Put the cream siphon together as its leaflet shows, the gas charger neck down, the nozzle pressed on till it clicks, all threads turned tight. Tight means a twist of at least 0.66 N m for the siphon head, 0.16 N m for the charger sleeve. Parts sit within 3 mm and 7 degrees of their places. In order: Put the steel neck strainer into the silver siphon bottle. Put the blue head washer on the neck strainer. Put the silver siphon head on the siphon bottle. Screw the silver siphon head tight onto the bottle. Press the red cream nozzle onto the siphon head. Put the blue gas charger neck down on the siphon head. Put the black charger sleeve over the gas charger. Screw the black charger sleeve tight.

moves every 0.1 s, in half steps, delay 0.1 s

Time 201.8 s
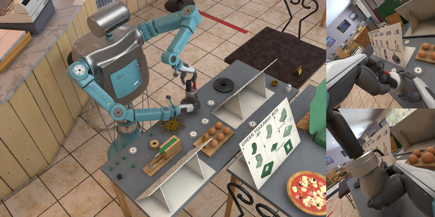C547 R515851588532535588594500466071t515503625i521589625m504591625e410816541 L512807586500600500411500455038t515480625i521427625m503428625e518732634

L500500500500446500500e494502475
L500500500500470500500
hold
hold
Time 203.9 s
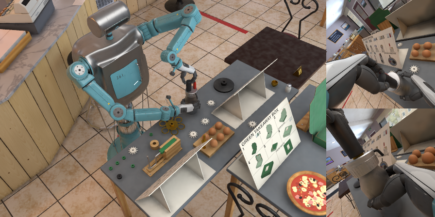C547 R515851588532535588594500466071t515503625i521589625m504591625e410815541 L512808586500600500401500488025t516473624i521433625m504435625e519731639

L500500500500554500500m501505498e504504557
L500500500500530500500
hold
hold
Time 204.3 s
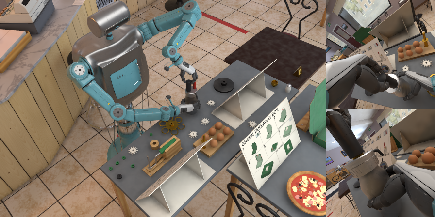C547 R515851588532535588594500466071t515503625i521589625m504591625e410816541 L511808586500600500402500521024t516473624i521433625m504435625e520733651

Rt502534497i498478498m501488499
hold
Lt500492498i500505499m500503499
L500500500500496500500t501500500i500501500m500501500
L500500500500494500500t500501500i500499500m500499500
L500500500500490500500t500501500i500498500m500498500
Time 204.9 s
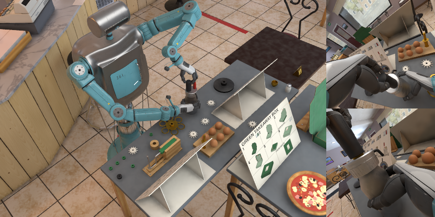C547 R515851588532535588594500466071t515503625i520589625m505591625e410816541 L512807586500600500402500520026t516475625i521433626m504434626e520733651

L500500500499480502500t500501500i500497500m500497500
L500500500499462502500t500502500i500497500m500497500
L500500500500440500500t500505500i500496500m500494500
L501500498500422500500t499504500e491492430
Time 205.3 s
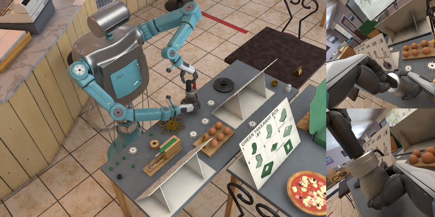C547 R515851588532535588594500466071t515503625i520589625m505591625e410816541 L512808587499600500400499500031t516476625i521429626m504431626e520732647

L501500498500412500500t499502500m500497500
L500500500500408500500
L500502500500416500500
L500500500500434500500e493504468
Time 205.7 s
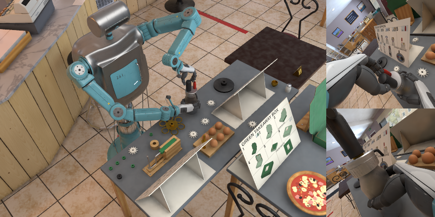C547 R515851588532535588594500466071t515503625i520589625m505591625e410815541 L512807586500600499419499441038t515479625i521427626m504427626e519732633

L500500500500458500500
L500498500500482500500i500501500
hold
hold
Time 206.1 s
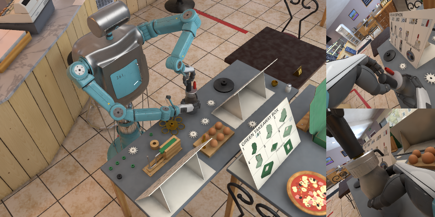C547 R515851588532535588594500466071t515503625i520589625m505591625e410816541 L512807586500600499437499422037t515479625i521427626m504427626e518733629

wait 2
Lt500494500i500506500m500506500
L500500500500502500500
L500500500500504500500i500506500m500506500
L500500500500504500500t500500499i500506500m500506500
L502500501500504500500i500501500m500506500
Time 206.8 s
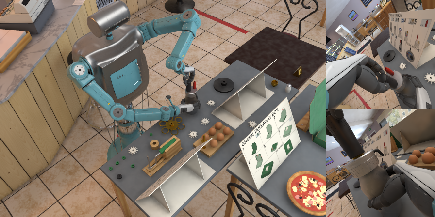C547 R515851588532535588594500466071t515503625i520589625m505591625e410816541 L512807586500600499436499423028t515475625i521432626m504433626e518733629

L500502500500506500500m500503500
L501500498500510500500t500492499i500505498m500500499
L499500497500516500500t501487498i499509498m500501499
L500500500500528500500t500488498
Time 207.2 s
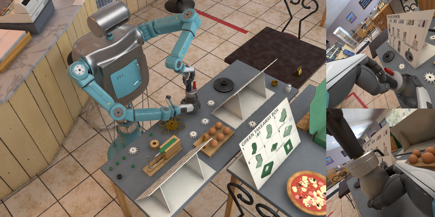C547 R515851588532535588594500466071t515503625i520589625m505591625e410816541 L512808586500600500432499426027t516476624i521434626m504436626e518733629

L500500500500542500500t500488498i499509498m500504499
L500500500500564500500m500504498
L500500500500582500500e508494550
L499500502500590500500t500488497i500510497
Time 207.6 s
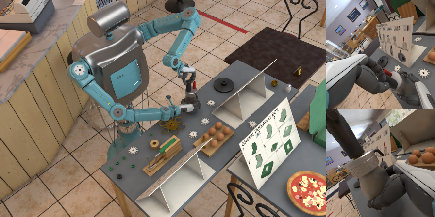C547 R515851588532535588594500466071t515503625i520589625m505591625e410816541 L512808586500600500414499450025t516475624i521434626m504436626e519732633

L499500502498590499500t500486497
L500500500498574499500t500485496i500511497m501504499e507506571
L500500500500554500500t500484495i499512496m501504498
L500500500500530500500
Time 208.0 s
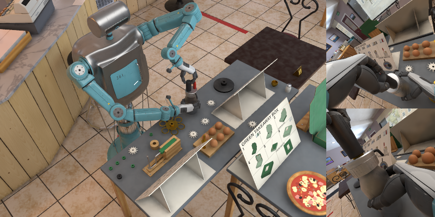C547 R515851588532535588594500466071t515503625i520589625m505591625e410816541 L512808586500600499400500508024t516474624i521435626m504436625e520733647

Lt500484496m500505498
hold
hold
L500500500500498500500t500492498i500506498m500502499
Rt501534497i500479499m500488499 L500500500500496500500t501500500i501500500m501500500
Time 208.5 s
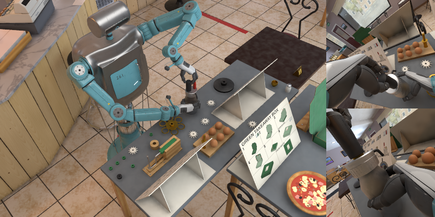C547 R515851588532535588594500466071t515503625i520589625m505591625e410816540 L512808586500600499402500521024t515474624i521435626m504436625e521734652

L500500500500492500500t500501500i500499500m500499500
L500500500500486500500t500501500i499499500m500498500
L500500500500470500500t500502500i499498500m500498500
L500500500500452500500t500503500i500497500m500497500
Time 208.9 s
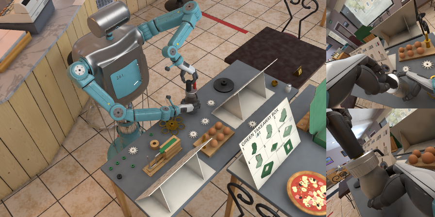C547 R515851588532535588594500466071t515504625i521589625m504591625e410816540 L512808586500600499401500516028t515476624i521433626m504434625e521733650

L500500500502430501500t500505500i500493500m500494500e489488429
L500500500502414501500t500503500i500495500
L498500499503408499500t500501500i500497500
L499500502503412499500t500499500
